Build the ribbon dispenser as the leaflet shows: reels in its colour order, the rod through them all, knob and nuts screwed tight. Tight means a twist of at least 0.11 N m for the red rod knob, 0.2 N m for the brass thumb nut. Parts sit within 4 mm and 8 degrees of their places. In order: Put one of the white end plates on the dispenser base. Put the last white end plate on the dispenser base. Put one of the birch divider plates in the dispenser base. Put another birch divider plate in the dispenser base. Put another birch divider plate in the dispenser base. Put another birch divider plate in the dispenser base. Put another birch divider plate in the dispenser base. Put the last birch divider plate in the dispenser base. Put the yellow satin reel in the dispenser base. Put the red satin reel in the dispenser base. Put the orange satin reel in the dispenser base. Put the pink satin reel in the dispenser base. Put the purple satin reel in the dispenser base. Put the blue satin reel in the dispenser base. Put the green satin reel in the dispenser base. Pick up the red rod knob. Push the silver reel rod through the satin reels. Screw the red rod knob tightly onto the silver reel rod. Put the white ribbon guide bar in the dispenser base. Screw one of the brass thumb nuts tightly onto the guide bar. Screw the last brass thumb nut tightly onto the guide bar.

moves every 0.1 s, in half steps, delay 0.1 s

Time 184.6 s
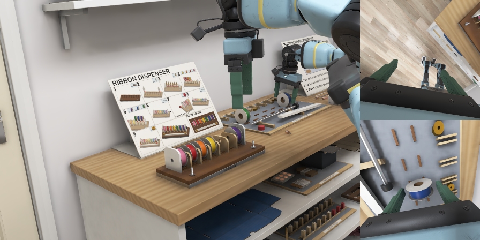C516 R607621722486598515433479571080e660569651 L528554464501600500531500595110e567513400

hold
hold
R500500500500500500470
hold
hold
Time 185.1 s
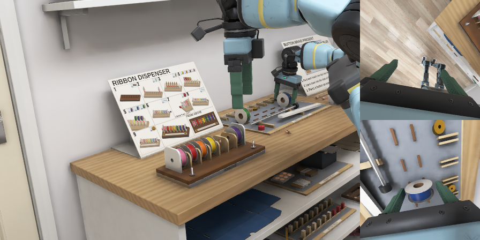C516 R607621722486598515433479571064e660569651 L528554464501600500531500595110e567513400

hold
R500498500
R500490500
R500476500
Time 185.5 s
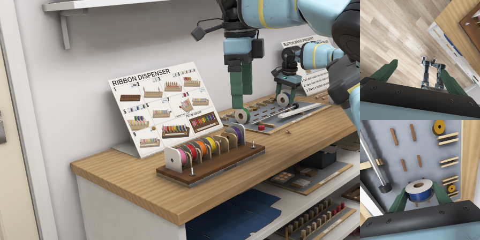C516 R607621722486598515433479571062e660569651 L528554464501600500531500595110e567513400

R500454500
R500434500
R500426500
R500430500
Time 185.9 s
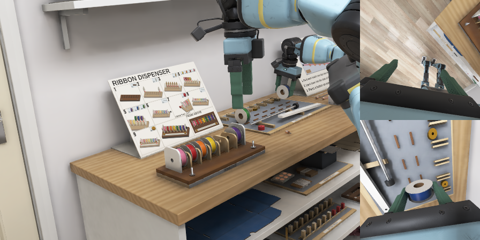C516 R607608722485598515433479571062e659568651 L528554464501600500531500595110e567513400

R500448500
R500466500
R500484500
hold
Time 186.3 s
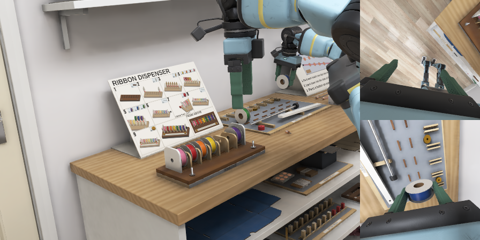C516 R607600721486598515433479572062e657567651 L528554464501600500531500595110e567513400

hold
R493500491
R487500478
R477500459
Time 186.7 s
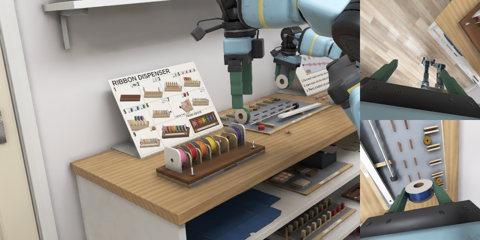C516 R606600719486598515433479571062e658567651 L528554464501600500531500595110e567513400

R468498441
R456498421
R450498406
R449498400
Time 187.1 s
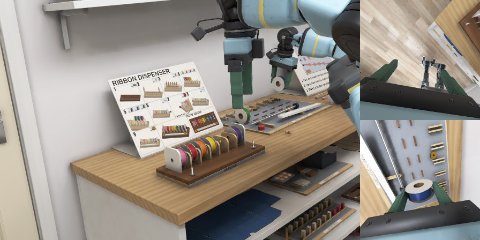C516 R597599703486598516433478571062e664567650 L528554464501600500531500595110e567513400

R449496398498500500500
R450496396
R450496396
R451496398
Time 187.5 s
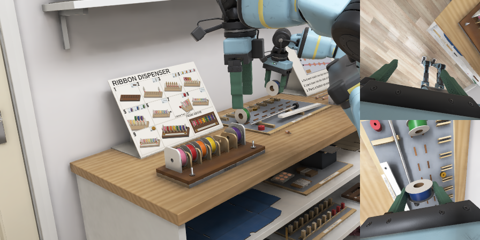C516 R586598681486598516433479572062e664566650 L528554464501600500531500595110e567513400

R449498398
R449498398
R451496400
R451496400498502500500e444500508 Le500500500
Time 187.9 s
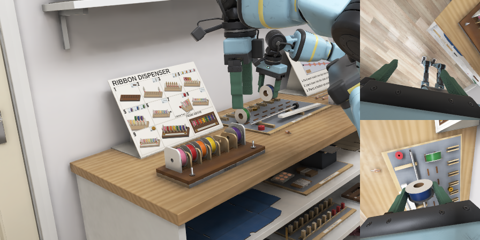C516 R575598660486598516434479572062e657568651 L528554464501600500531500595110e567513400

R447496400e434496507
R447494402500500500500
R447498400
R445498404
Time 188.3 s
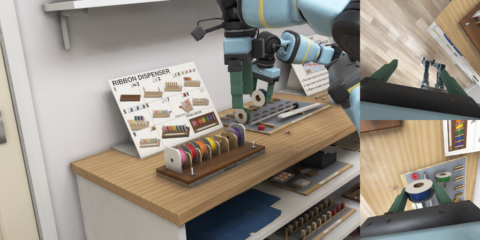C516 R563597638486598516434479572062e641568652 L528554464501600500531500595110e567513400

R442496405
R440496405500500500500e398494482
R438496407e400488476
R436496408e401478468
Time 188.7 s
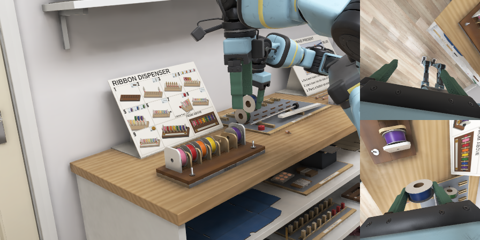C516 R550596617486598516434479572062e619567649 L528554464501600500531500595110e567513400

R432498410e408462463
R431496416500502500500e413462458
R430494420e410472447
R435498428e426472449 Le500498500
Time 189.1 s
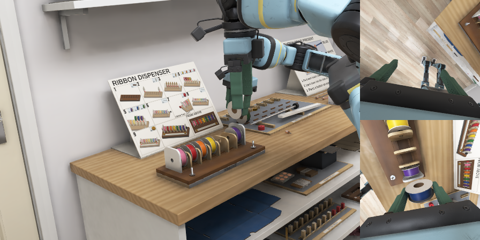C516 R537596601486598516435479573062e604561642 L528554464501600500531500595110e567513400

R445498442e442472454
R463498463e464482469
R477498477e478492481
R489500490e489498490
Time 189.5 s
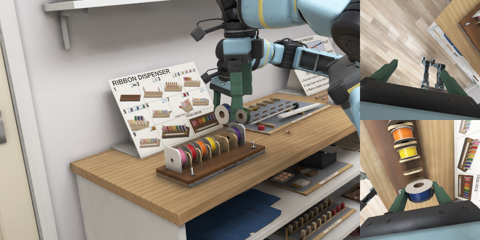C516 R526595589486598516435479573062e590556632 L528554464501600500531500595110e567513400

R496500497e496504497
hold
hold
hold
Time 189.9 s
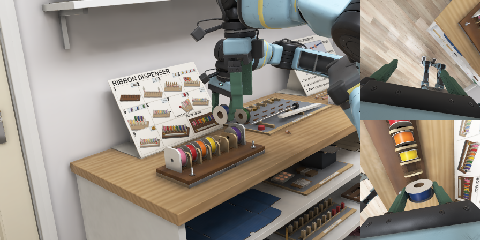C516 R526595589486598516435479573062e589556632 L528554464501600500531500595110e567513400

hold
R500508500
R502520502
R502536502502502498500
R502550502
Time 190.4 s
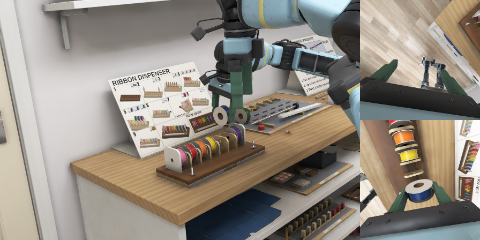C516 R526598589486598516435479573062e589558632 L528554464501600500531500595110e567513400

R502562500
R502566500
R500556500
R500540500
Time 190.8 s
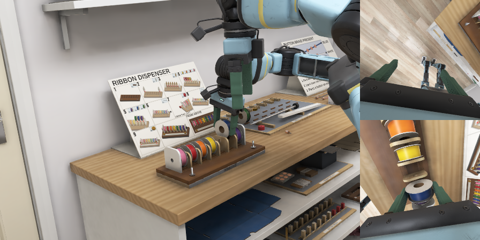C516 R526610589487598517435479573062e589563633 L528554464501600500531500595110e567513400

R500528500
R500520500
hold
hold
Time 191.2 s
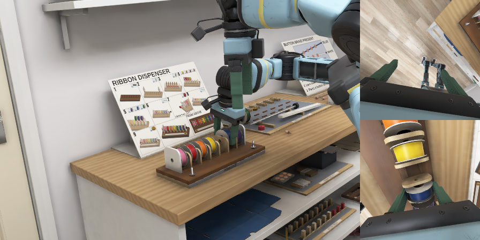C516 R526617589487598517435479573062e590567633 L528554464501600500531500595110e567513400

R500500500
hold
R500500500500500500514
hold
hold
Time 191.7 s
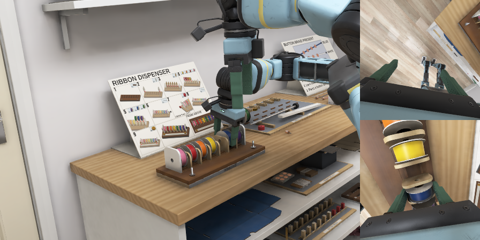C516 R526617589487598517435479573070e590567633 L528554464501600500531500595110e567513400

hold
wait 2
R500490500
R500476500
R500454500e500472498
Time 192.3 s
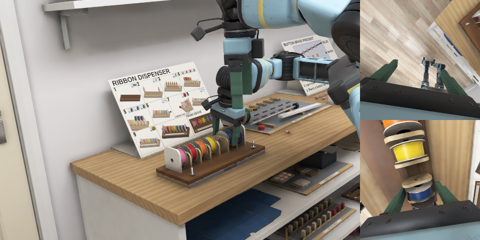C516 R526615589487598517435479573076e590567633 L528554464501600500531500595110e567513400

R500438502
R504426515
R512428532500500498504
R520456563
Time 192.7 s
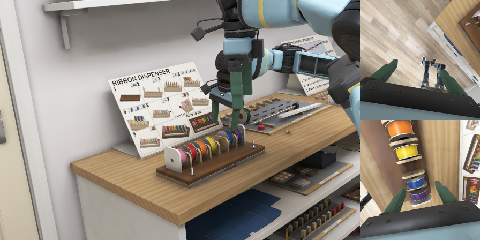C516 R527600592487598517435479573080e592559634 L528554464501600500531500595110e567513400

R528490591500498500500
R534510604
R534510604
R532508603500498500500e575510539
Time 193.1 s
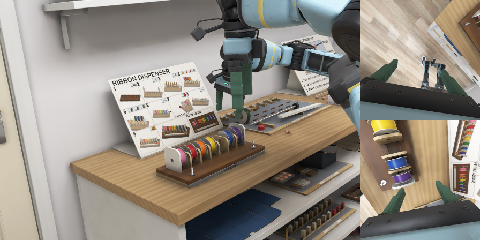C516 R534599613487598517434479573080e606561644 L528554465501600500531500595110e567513400

R532508603e574506532
R532510603500500502500e571506528
R532510603
R534508606500500500500
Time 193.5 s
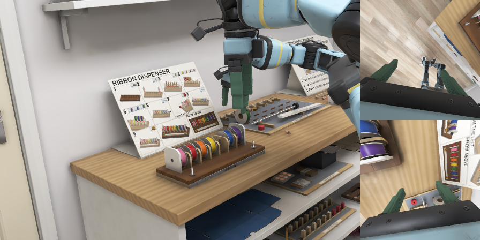C516 R541601636486598516434479572080e622562649 L528554464501600500531500595110e567513400

R532508603498498500500
R532510603
R531508599
R526508586
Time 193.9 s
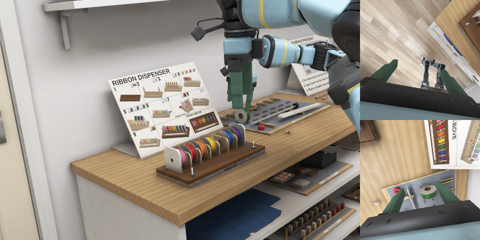C516 R549603658486598515433480572080e632565652 L528554464501600500531500595110e567513400

R523506570
R516504549502500502500
R510502532
R504500515
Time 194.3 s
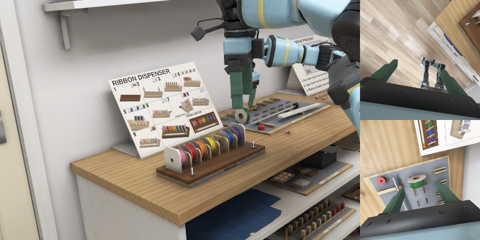C516 R552604670485598515433479571080e636566652 L528554464501600500531500595110e567513400

hold
hold
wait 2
R500510498
R501520494
